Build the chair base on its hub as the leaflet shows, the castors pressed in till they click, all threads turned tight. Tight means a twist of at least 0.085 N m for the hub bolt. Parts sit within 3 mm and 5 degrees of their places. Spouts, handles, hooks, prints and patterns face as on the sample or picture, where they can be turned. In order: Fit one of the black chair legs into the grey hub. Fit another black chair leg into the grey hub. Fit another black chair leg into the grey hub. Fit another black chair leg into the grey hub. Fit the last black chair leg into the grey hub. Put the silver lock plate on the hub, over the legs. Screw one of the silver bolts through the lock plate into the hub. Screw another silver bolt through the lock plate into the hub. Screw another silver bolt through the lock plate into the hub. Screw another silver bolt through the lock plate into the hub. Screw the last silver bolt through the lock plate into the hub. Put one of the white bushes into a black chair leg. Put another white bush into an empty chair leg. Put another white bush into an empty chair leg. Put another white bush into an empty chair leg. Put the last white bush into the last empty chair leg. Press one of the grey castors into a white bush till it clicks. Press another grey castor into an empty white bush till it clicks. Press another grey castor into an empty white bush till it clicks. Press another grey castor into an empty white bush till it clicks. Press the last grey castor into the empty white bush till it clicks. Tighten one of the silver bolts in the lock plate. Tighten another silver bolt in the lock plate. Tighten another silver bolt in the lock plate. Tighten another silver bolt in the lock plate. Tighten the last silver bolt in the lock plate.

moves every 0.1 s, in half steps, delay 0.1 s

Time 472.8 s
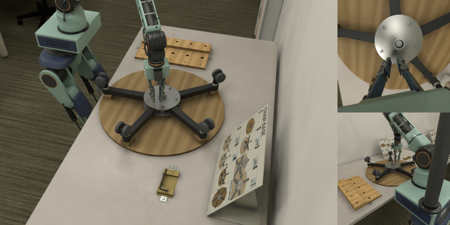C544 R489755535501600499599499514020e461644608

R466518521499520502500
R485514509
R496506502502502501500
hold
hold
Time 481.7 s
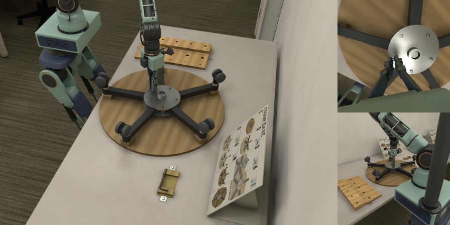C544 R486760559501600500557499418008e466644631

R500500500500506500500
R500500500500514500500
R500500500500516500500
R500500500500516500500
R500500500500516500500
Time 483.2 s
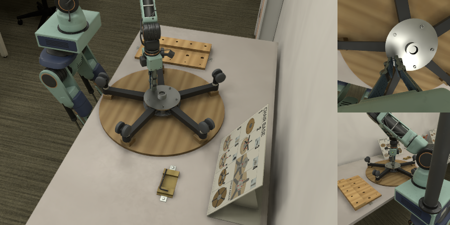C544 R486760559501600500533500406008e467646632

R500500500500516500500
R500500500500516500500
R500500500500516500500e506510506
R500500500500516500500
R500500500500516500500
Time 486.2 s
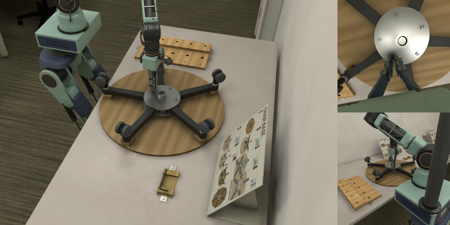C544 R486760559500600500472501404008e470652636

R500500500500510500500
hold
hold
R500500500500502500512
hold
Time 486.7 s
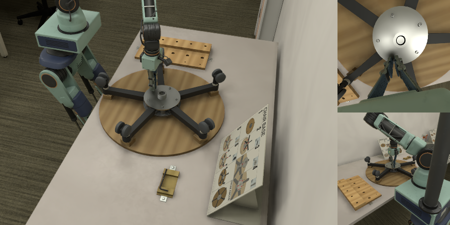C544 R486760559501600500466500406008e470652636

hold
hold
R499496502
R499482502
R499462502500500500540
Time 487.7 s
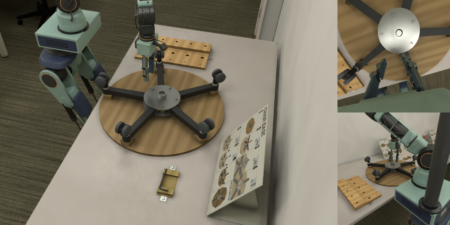C544 R481743563501600500465500406060e463640643

R478468517
R489486507
hold
R500500500
hold
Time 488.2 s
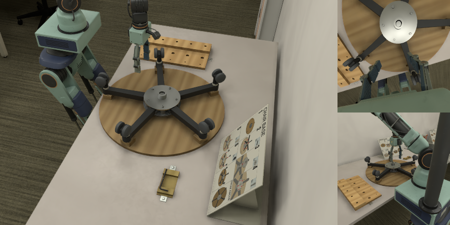C544 R475735568500600500465500406090e457635648

hold
hold
hold
hold
hold
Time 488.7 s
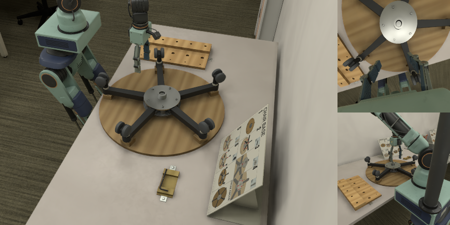C544 R475735568500600500465500406090e457635648

hold
hold
hold
hold
hold
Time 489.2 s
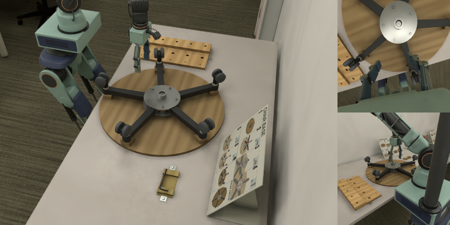C544 R475735568500600500465500406090e457635648

done
